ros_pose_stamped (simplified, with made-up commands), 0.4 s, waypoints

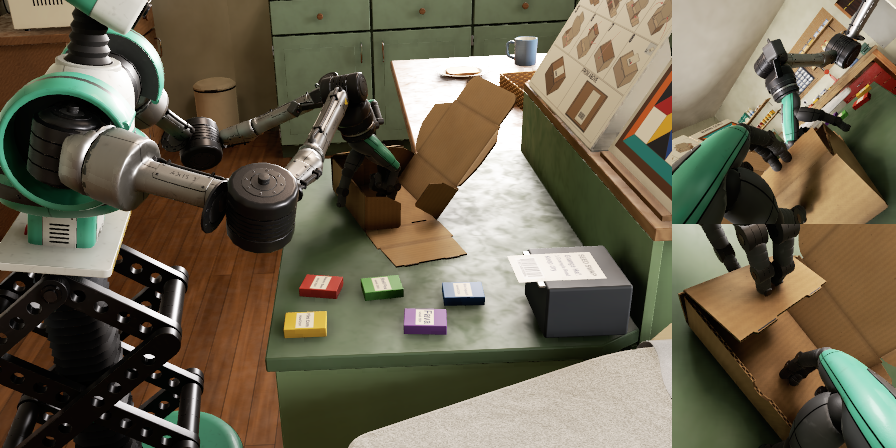R 509 -14 31, -29 -12 -95, 86 40 -31, 75, tips 15 2 124, 24 92 125, 6 92 125, -10 40 66, -22 39 59. L 537 130 79, 22 -67 -71, -3 72 -69, 48, tips 15 -16 125, 24 -81 126, 6 -78 125, -10 -40 66, -22 -39 60. Base. Camera 336 -1266 567, 9 90 -42, 99 -12 -5
right_pose: {position: {x: 0.5094, y: -0.0138, z: 0.0307}, orientation: {x: -0.530, y: -0.833, z: 0.128, w: 0.090}}
right_gripper: {position: 0.0748}
right_thumb: {thumb_x: 0.0151, thumb_y: 0.0024, thumb_z: 0.1242}
right_index: {index_x: 0.0239, index_y: 0.0922, index_z: 0.1253}
right_middle: {middle_x: 0.0065, middle_y: 0.0921, middle_z: 0.1250}
right_ring: {ring_x: -0.0097, ring_y: 0.0402, ring_z: 0.0657}
right_little: {little_x: -0.0216, little_y: 0.0393, little_z: 0.0593}
left_pose: {position: {x: 0.5373, y: 0.1301, z: 0.0789}, orientation: {x: -0.052, y: 0.923, z: -0.369, w: 0.097}}
left_gripper: {position: 0.0480}
left_thumb: {thumb_x: 0.0151, thumb_y: -0.0162, thumb_z: 0.1246}
left_index: {index_x: 0.0242, index_y: -0.0806, index_z: 0.1258}
left_middle: {middle_x: 0.0064, middle_y: -0.0779, middle_z: 0.1254}
left_ring: {ring_x: -0.0098, ring_y: -0.0404, ring_z: 0.0663}
left_little: {little_x: -0.0216, little_y: -0.0391, little_z: 0.0596}
base: {forward: 0.0000, left: 0.0000, turn_left: 0.000}

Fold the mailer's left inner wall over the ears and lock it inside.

right_pose: {position: {x: 0.5075, y: -0.0177, z: 0.0744}, orientation: {x: -0.533, y: -0.828, z: 0.141, w: 0.098}}
right_gripper: {position: 0.0892}
right_thumb: {thumb_x: 0.0150, thumb_y: -0.0037, thumb_z: 0.1242}
right_index: {index_x: 0.0241, index_y: 0.0996, index_z: 0.1248}
right_middle: {middle_x: 0.0065, middle_y: 0.1007, middle_z: 0.1250}
right_ring: {ring_x: -0.0098, ring_y: 0.0402, ring_z: 0.0651}
right_little: {little_x: -0.0214, little_y: 0.0387, little_z: 0.0590}
left_pose: {position: {x: 0.5390, y: 0.1302, z: 0.0755}, orientation: {x: -0.055, y: 0.925, z: -0.365, w: 0.096}}
left_gripper: {position: 0.0455}
left_thumb: {thumb_x: 0.0152, thumb_y: -0.0162, thumb_z: 0.1246}
left_index: {index_x: 0.0235, index_y: -0.0749, index_z: 0.1252}
left_middle: {middle_x: 0.0063, middle_y: -0.0781, middle_z: 0.1256}
left_ring: {ring_x: -0.0099, ring_y: -0.0407, ring_z: 0.0663}
left_little: {little_x: -0.0214, little_y: -0.0391, little_z: 0.0596}
